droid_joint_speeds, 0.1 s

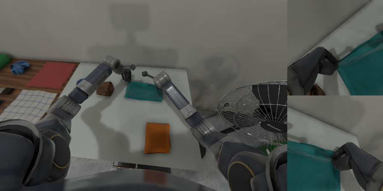R joints 9 36 -49 81 -1 -83 63, 562 -55 834, 0 11 -99, 93 -36 -4, 0, tips 16 44 122, 20 60 126, 4 55 125, -13 51 121, -28 53 110. L joints 33 54 -67 69 46 -67 22, 602 156 838, -19 -11 -98, -97 14 17, 0, tips 15 -45 122, 19 -57 125, 4 -53 123, -13 -50 122, -28 -52 109. Torso joints 584. Base. Head 5 57. Camera 104 7 1432, 54 5 -84, 9 -100 0

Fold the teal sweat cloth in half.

[-0.09, 0.00, -0.04, -0.07, -0.17, 0.01, 0.17, 1.00, 0.000, 0.000, 0.000, 0.000, 0.000, 0.000, 0.000, 0.000, 0.000, 0.000, 0.000, 0.000, 0.000, 0.000, 0.000, 0.00, -0.01, 0.00, -0.02, -0.01, 0.02, -0.01, 1.00, 0.000, 0.000, 0.000, 0.000, 0.000, 0.000, 0.000, 0.000, 0.000, 0.000, 0.000, 0.000, 0.000, 0.000, 0.000, 0.000, 0.000, 0.000, 0.00, 0.00, 0.00]
